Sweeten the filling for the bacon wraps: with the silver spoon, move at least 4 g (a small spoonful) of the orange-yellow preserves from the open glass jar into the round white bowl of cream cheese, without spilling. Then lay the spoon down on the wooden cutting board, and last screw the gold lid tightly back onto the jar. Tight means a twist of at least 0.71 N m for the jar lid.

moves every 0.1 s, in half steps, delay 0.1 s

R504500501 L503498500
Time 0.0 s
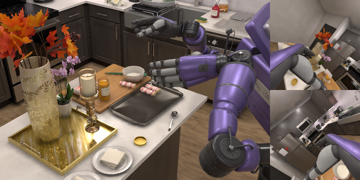C531 R499681727403520487487501599168t526482716i537682718m507683719r478684713l451681680e623749774 L538674597450535579585502552168t526518716i537318718m507317719r478316713l451319680e572685453

L503498500
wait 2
Re496494496 Le502516483
hold
Re498492496 L504498501e502512483
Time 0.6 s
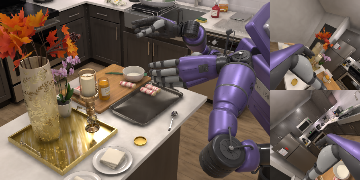C531 R499681727403520487487501599168t526482716i537682718m507683719r478684713l451681680e624749773 L538673597450535579585502552168t526518716i537318718m507317719r478316713l451319680e572684452

Re500492497 L504504501e502514483
R503500503e501490496 Le503510481
Re501490496 Le503510481
Re500490494 L504498501e503508481
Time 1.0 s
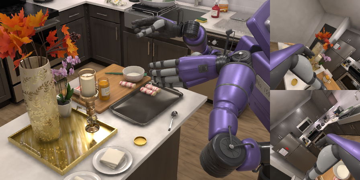C531 R499681727403520487487501599168t526481716i537682718m507683719r478684713l451681680e626749773 L538674597450535579585502552168t526518716i537318718m507317719r478316713l451319680e573683452

Re500488494 Le503508481
R503500500e503486494 Le503508481
Re504484493 Le505506483
Re504486493 Le506504481
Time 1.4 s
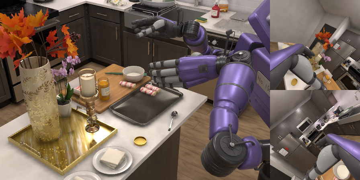C531 R499681727403520487487501599168t526481716i537682718m507683719r478684713l451681680e629749771 L538674597450535580585502552168t526518716i537318718m507317719r478316713l451319680e573681451

Re507484493 Le506502481
Re507484493 Le506502481
Re508482491 Le507500480
Re508482491 Le507500480
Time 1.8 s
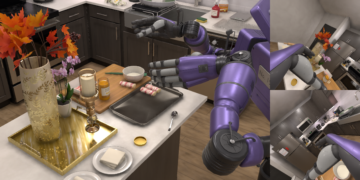C531 R499681727403520487487501599168t526482716i537682718m507683719r478684713l451681680e633748770 L538673597450535580585502552168t526518716i537318718m507317719r478316713l451319680e573678450

Re508480491 Le507498480
Re507480490 Le507498480
Re507480490 Le507498480
Re507480490 Le507498480
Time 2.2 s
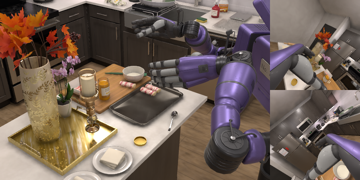C531 R499681727403520487487501599168t526481716i537682718m507683719r478684713l451681680e640746767 L538674597450535580585502552168t526518716i537318718m507317719r478316713l451319680e574674449

Re507480490 Le509500481
Re505478488 Le509498481
Re505478488 Le509496481
Re505476488 Le509496481
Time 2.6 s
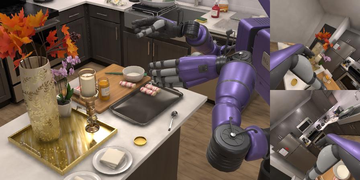C531 R499681727403520487487501599168t526481716i537682718m507683719r478684713l451681680e645744765 L538674597451535580585502552168t526518716i537318718m507317719r478316713l451319680e575672448

Re505476488 Le510496480
Re504476487 Le510494480
Re504476487 Le510494480
Re504474487 Le510494480
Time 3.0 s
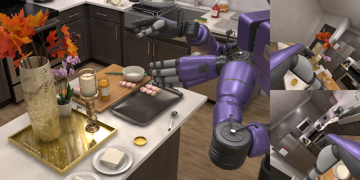C531 R499681727403520487487501599168t526481716i537682718m507683719r478684713l451681680e651740762 L538674597450535580585502552168t526518716i537318718m507317719r478316713l451319680e575669447

Re504474487 Le512492481
Re501474487 Le512490481
Re499474486 Le512490481
Re499474486 Le512490481
